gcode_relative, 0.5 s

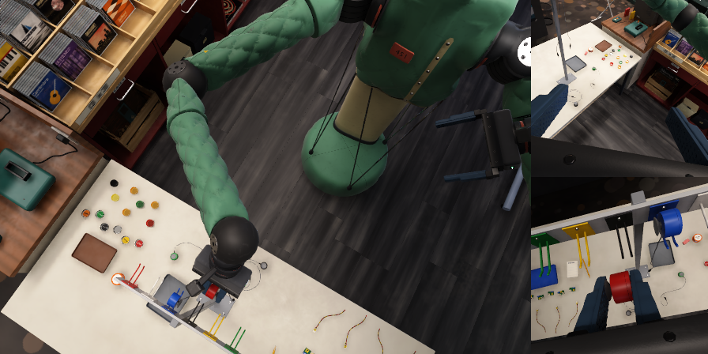R 975 -219 1448, 56 -5 -83, -8 -100 0, 24. L 499 102 1573, 38 -75 -53, -89 -46 1, 110. Camera 889 -132 2290, -23 -11 -97, -43 90 0

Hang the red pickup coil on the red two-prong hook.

T1 G91 G1 X-7.1 Y-78.6 Z0.0 A0.0 B0.0 C0.0 S16.4
T2 G91 G1 X-0.5 Y-0.8 Z0.2
